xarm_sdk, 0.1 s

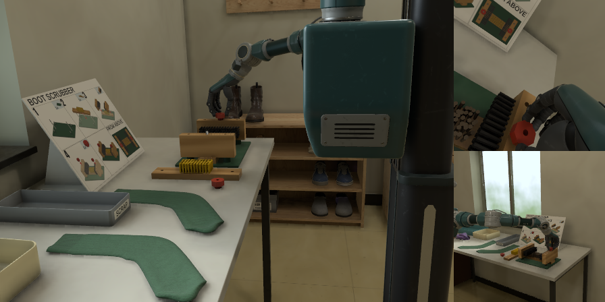R 437 -662 886, 0 1 -100, 100 -6 0, 26, tips 14 28 124, 22 70 126, 4 67 125, -12 62 121, -28 64 110. Base. Camera 72 806 1176, 22 -94 -27, -97 -22 -5
arm.set_servo_cartesian([437.0, -661.6, 885.5, -180.0, -0.4, 86.6])
arm.set_gripper_position(226)
arm.move_thumb(14.0, 27.8, 124.0)
arm.move_index(21.8, 70.1, 125.7)
arm.move_middle(4.0, 66.5, 125.5)
arm.move_ring(-12.4, 61.5, 121.2)
arm.move_little(-28.0, 64.2, 109.6)
base.move(0.0, 0.0, 0.0)

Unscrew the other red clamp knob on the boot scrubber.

arm.set_servo_cartesian([437.5, -659.9, 886.2, -179.9, -0.5, 98.2])
arm.set_gripper_position(234)
arm.move_thumb(15.0, 26.8, 124.0)
arm.move_index(21.7, 72.1, 125.7)
arm.move_middle(4.0, 67.6, 125.5)
arm.move_ring(-12.4, 62.5, 121.2)
arm.move_little(-28.0, 65.2, 109.6)
base.move(0.0, 0.1, 0.0)
